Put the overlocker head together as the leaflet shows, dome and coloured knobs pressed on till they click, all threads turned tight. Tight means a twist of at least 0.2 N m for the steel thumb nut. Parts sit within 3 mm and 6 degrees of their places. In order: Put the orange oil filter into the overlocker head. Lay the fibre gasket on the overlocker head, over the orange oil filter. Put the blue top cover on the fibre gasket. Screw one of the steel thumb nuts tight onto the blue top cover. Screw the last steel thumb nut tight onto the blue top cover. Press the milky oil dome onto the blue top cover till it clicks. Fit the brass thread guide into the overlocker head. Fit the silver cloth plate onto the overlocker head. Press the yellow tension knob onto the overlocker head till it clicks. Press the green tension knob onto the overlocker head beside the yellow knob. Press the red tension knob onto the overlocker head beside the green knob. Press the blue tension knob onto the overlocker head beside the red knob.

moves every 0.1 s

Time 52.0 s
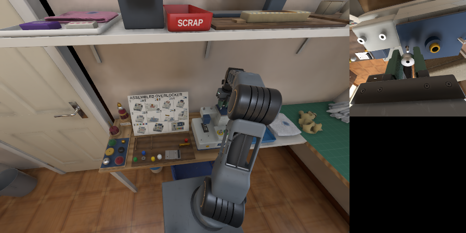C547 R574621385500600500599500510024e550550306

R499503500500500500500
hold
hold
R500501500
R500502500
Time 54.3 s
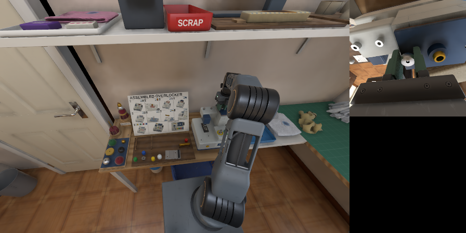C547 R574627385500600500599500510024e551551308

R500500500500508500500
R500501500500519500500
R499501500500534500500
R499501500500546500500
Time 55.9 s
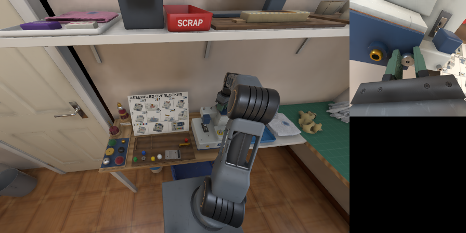C547 R574627385499600500412499453024e551551308

R499500502501554500500
R499500502501550500500
R499500502501532500500
hold
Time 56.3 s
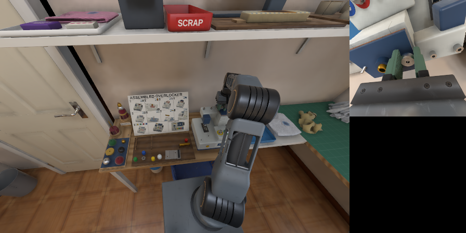C547 R574627385499600500400499509024e551551308

hold
hold
R500500500500500500500
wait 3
R500500501500499500510
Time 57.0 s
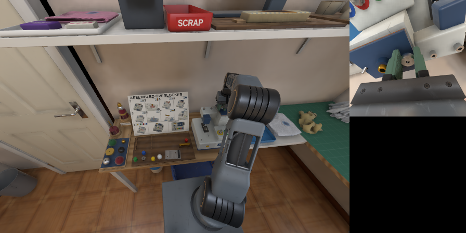C547 R574627384499600500400499509024e551551307

R500500502501497500500
R499500502501491500500
R500500502500482499500
R500500502500465499500
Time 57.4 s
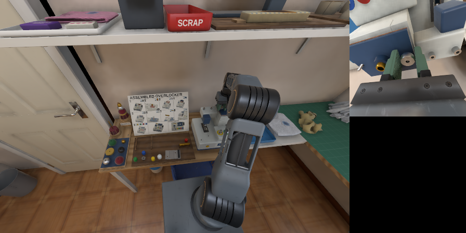C547 R574627385500600500400500495033e551551307

R500500500500450500500
R500500500500443500500
R500500500500442500500
R500500500499440500500
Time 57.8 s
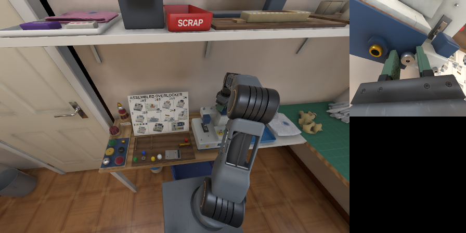C547 R574627385500600501433500426034e551551307

R500500500499440500500
R500500500500440500500
R500500500500441500500
R500500500499441500500
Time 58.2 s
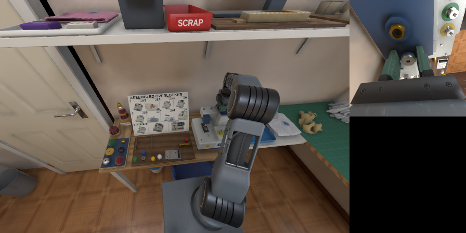C547 R574627385500600500516500401034e551551308

R500500500499441500500
R500500500500441500500
R500500500500441500500
R500500500499441500500
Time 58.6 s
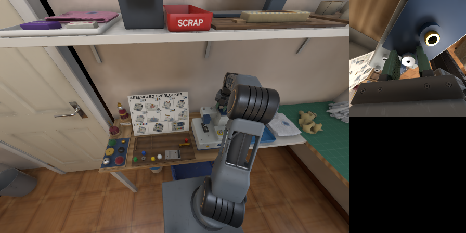C547 R574627385500600500586500449034e551551308

R500500500499441500500
R500500500500440500500
R500500500500441500500
R500500500500441500500
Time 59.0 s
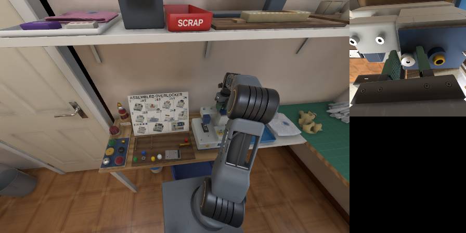C547 R574627385500600500594500534034e551551308

R500500500500441500500
R500500500500441500500
R500500500500441500500
R500500500500440500500
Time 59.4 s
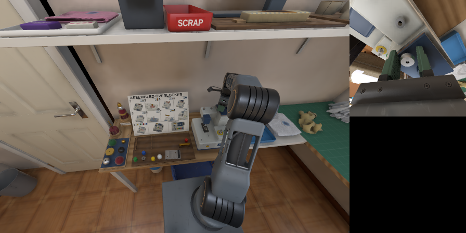C547 R574627385500600501534499594034e551551307

R500500500500441499500
R500499500500441499500
R500499500499440500500
R500500500499441500500
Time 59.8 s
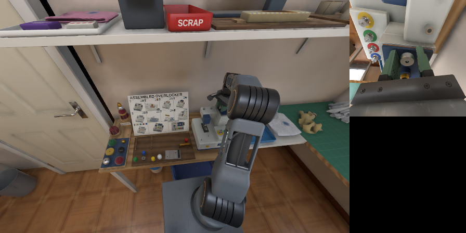C547 R574627385500600501450499586034e551551307

R500501500500445500466
R500500500500465500500
R500499500500489500500
R500500500500507500500
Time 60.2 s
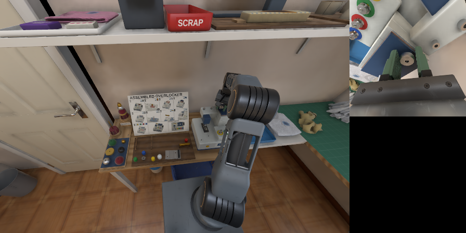C547 R574627385500600500413500550027e551551308

R500500500500518500500
R499500500500535500500
R499500500501551500500
R499500500501558500500
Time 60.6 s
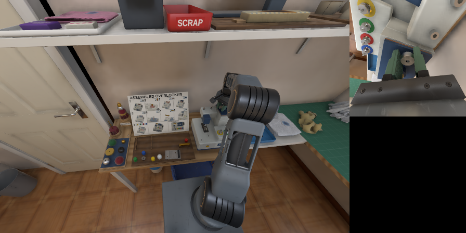C547 R574627385500600501447499585024e550551307

R499500501500559500500
R499500501500560500500
R499500501501560500500
R499500501501560500500
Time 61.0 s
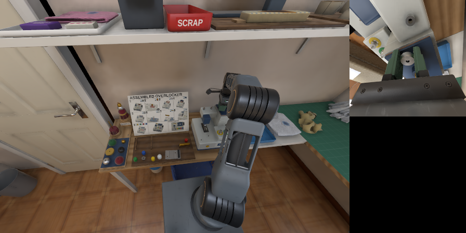C547 R574627385500600500530500595024e550551308

R499500501501560500500
R499501501501561500500
R499501502501560500500
R499501502501559500500
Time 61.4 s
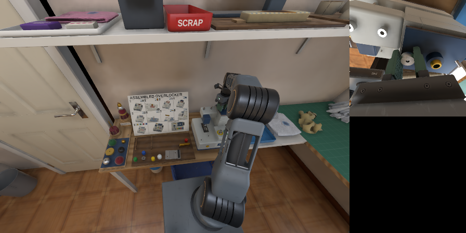C547 R574627385500600499593500537024e551551308

R499501502501560500500
R500501502501560500500
R500501502501560499500
R500501502501561499500
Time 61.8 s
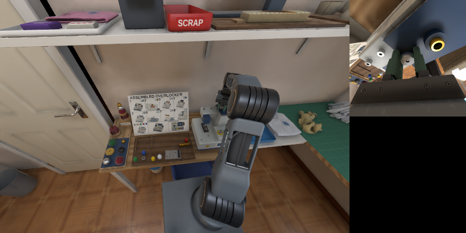C547 R574627385500600499588500453024e551551308

R500501502501560499500
R500501502501560500500
R500501501501560500500
R500501501500560500500
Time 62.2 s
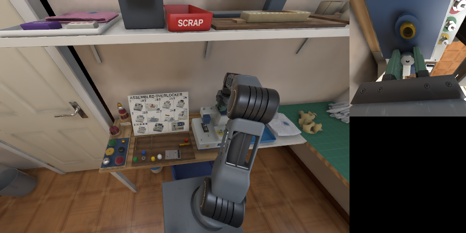C547 R574627385499600500520500402024e551551308

R500501501501560500500
R500501501501559500500
R500501501500559500500
R500501501500559500500
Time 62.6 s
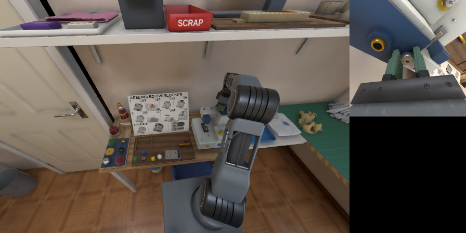C547 R574627385499600500437499422024e551551308

R500501501501560500500
R500501500501559500500
R500501500500555500500
R500501500500535500500
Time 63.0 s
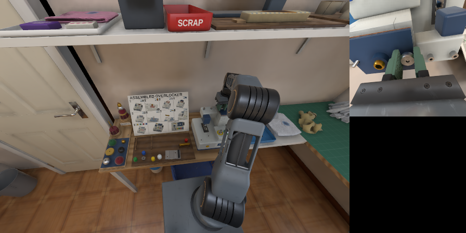C547 R574627385499600500400499498024e551551308

R500501500500513499500
hold
hold
R500501500500499500510
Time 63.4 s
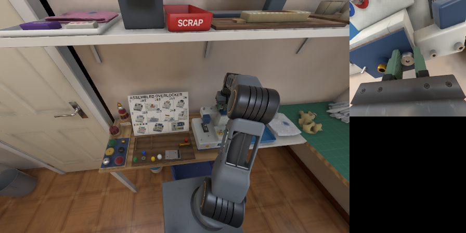C547 R574627385499600501400499510024e551551308

R500501500500497500500
R500501500500491500500
R500500500500482500500
R500499500500465500500
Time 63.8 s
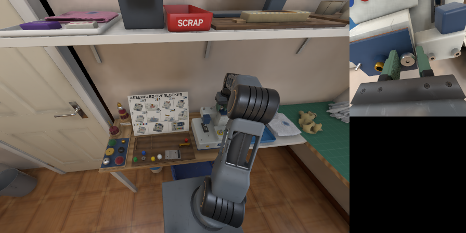C547 R574627385499600500401499489034e551551308

R500499500500449500500
R500500500500442500500
R500500500500441500500
R500500500500441500500
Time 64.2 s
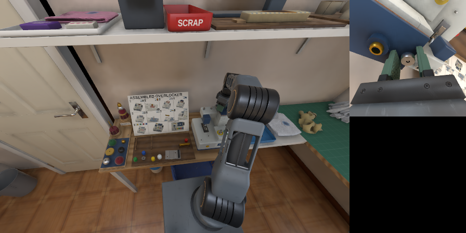C547 R574627385499600500442500418034e551551308

R500500500500441500500
R500500500500440500500
R500500500500440499500
R500500500500441499500
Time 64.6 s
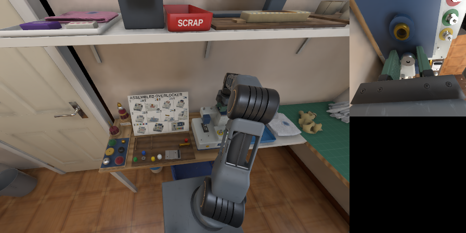C547 R574627385500600500526500403034e551551308

R500500500499441500500
R500500500499441500500
R500500500500441500500
R500500500500440500500
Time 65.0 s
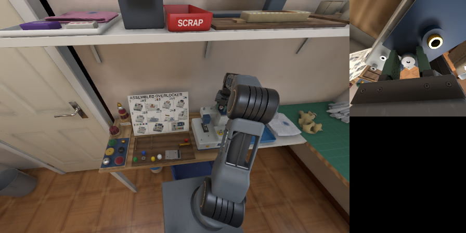C547 R574627385500600500591500459034e551551308

R500500500499440500500
R500500500499441500500
R500500500500441500500
R500500500500442500500
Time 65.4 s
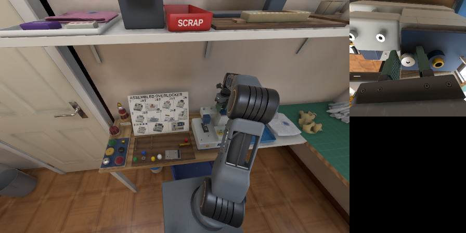C547 R574627385500600500590500544034e551551308

R500500500500441500500
R500500500500441500500
R500500500500441500500
R500500500500441500500
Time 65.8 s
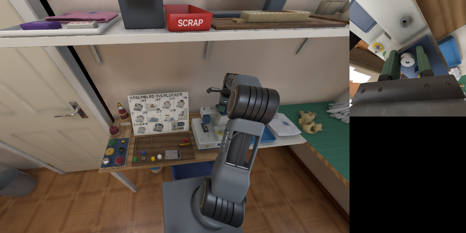C547 R574627385500600501524499597034e551551308

R500500501500441500500
R500499500500441499500
R500500500500441499500
R500500500500441500500
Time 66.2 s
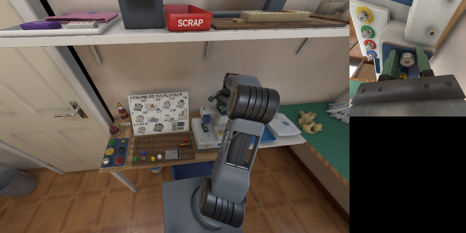C547 R574627385500600501440499580034e551551307

R500500500499444500466
R500500500500465500500
R500500500500489500500
R500500500500507500500
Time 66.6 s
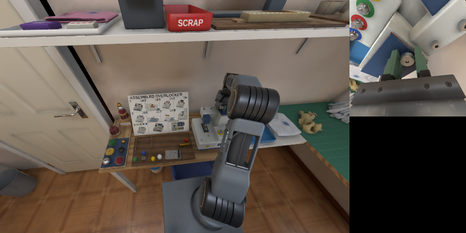C547 R574627385500600501414499551025e551551308

R500500500500518500500
R499500501500535500500
R499500501500551500500
R499500501501558500500
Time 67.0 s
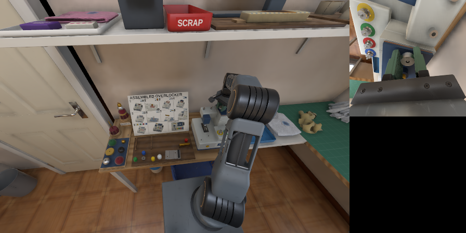C547 R574627385500600500456500590025e551551308

R499500501501560500500
R499500501501560500500
R499500501501561500500
R499500501501560500500
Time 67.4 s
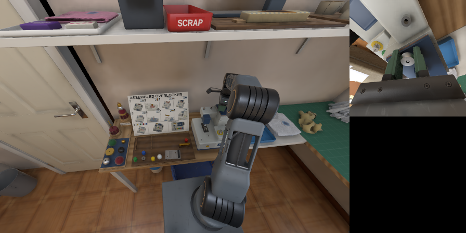C547 R574628385500600500540500592025e551551308

R499500501501560500500
R499500501501560500500
R499500501501559500500
R499500501501561500500
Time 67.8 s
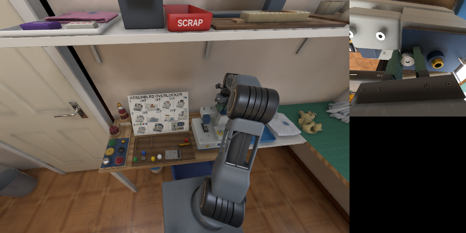C547 R574628385500600500596500528024e551551308

R500500501501561500500
R500500501501560500500
R500500501501560500500
R500500501501560500500
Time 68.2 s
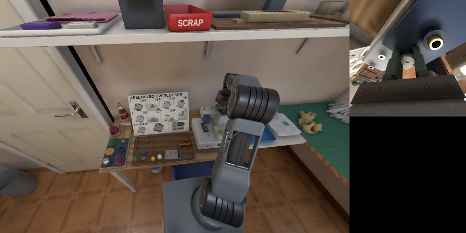C547 R574628385500600500583500444024e551551308

R500500501500560500500
R500500501500561500500
R500500501500560500500
R500500501501559500500
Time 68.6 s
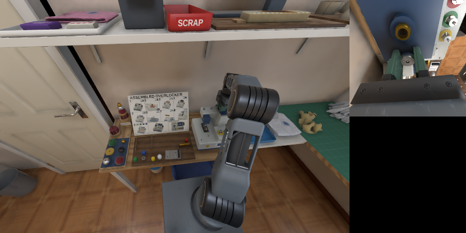C547 R574628385499600500509500400024e551551308

R500500501501560500500
R500500501500560500500
R500500501500559500500
R500500501501559500500
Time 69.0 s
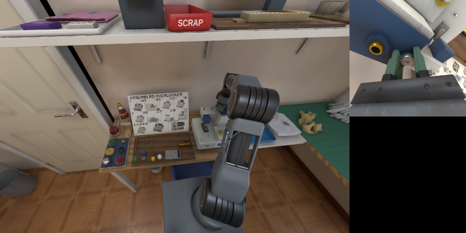C547 R574628385499600500429499430024e551551308

R500500501501560500500
R500500501500560500500
R500500501500555500500
R500500501500534500500
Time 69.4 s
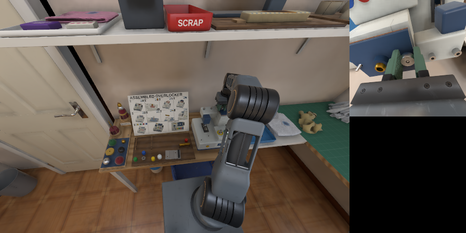C547 R574628385499600500400499504024e551551308

R500500501500513500500
hold
hold
R500500501500499500510
R500500501500497500500
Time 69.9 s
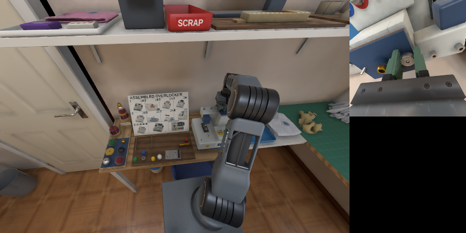C547 R574628385499600500400499509024e551551308

R500500501500491500500
R499500500500482500500
R499500499500465500500
R500500499500449500500
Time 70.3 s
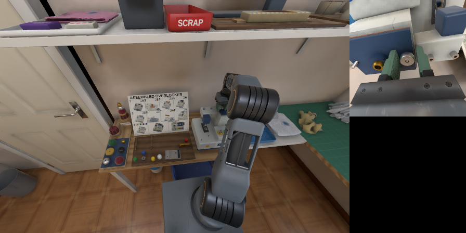C547 R574628385499600500402499480034e551551308

R501500500500442500500
R500500500500441500500
R500500500500441500500
R500500500500441500500
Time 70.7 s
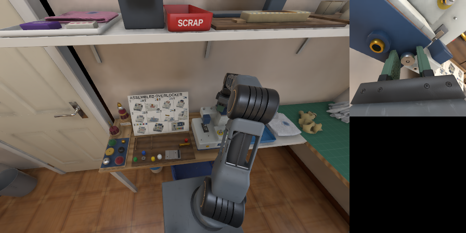C547 R574628385499600500452500412034e551551308

R500500500500441500500
R500500500500441500500
R500500500500440499500
R500500500500441499500
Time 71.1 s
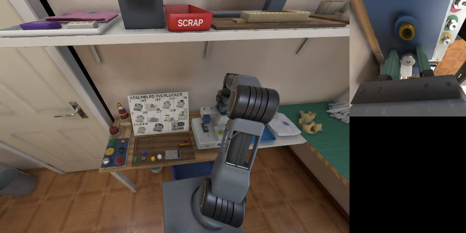C547 R574628385500600500537501407034e551551308

R500500500499441500500
R500500500499442500500
R501500500500441500500
R500500500500440500500
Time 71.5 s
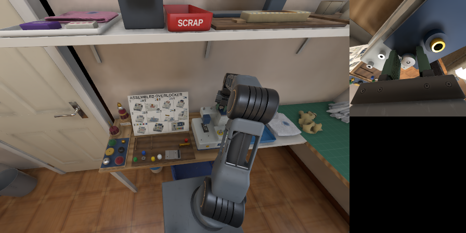C547 R574628385500600500595500469034e551551308

R500500500499441500500
R500500500499441500500
R500500500500441500500
R500500500500440500500
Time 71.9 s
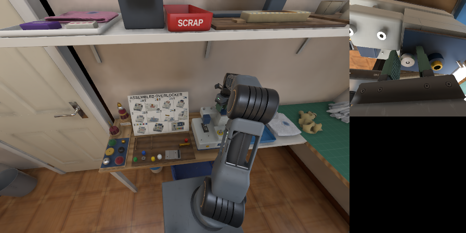C547 R574628385500600500585500553034e551551308

R500500500500440500500
R500500500500441500500
R500500500500441500500
R500499500500441500500
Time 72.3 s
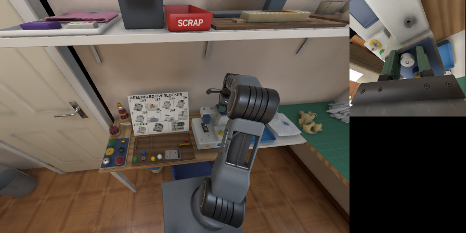C547 R574628385500600501512500599034e551551308

R500500500500441500500
R500500500500441500500
R500500500500441500500
R500500500500445500466
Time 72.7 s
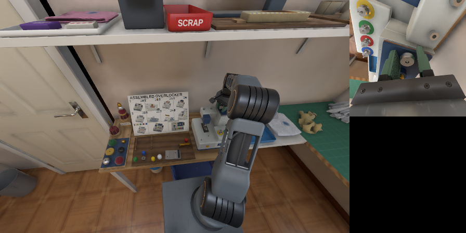C547 R574628385499600501432499573034e551551308

R500500500500465500500
R500500500500489500500
R500500500500507500500
R499500501500518500500
